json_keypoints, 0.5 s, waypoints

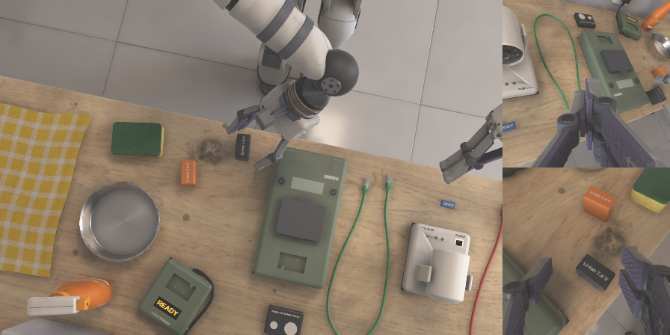R 464 -69 84, 43 -47 -77, -73 -68 1, 70. L 455 265 177, 59 -54 -60, -32 -84 44, 0. Camera 632 -33 990, -14 -3 -99, -21 98 0
{"right": {"points": [412.1, -12.9, 176.6, 496.6, -38.4, 83.7, 430.5, -99.9, 84.3]}, "left": {"points": [383.8, 330.1, 248.7, 451.8, 256.8, 181.6, 458.3, 273.5, 172.8]}}

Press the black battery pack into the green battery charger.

{"right": {"points": [403.6, -69.2, 192.8, 475.1, -38.9, 90.7, 457.7, -127.5, 92.2]}, "left": {"points": [383.7, 329.8, 248.7, 451.8, 256.6, 181.6, 458.2, 273.5, 172.7]}}
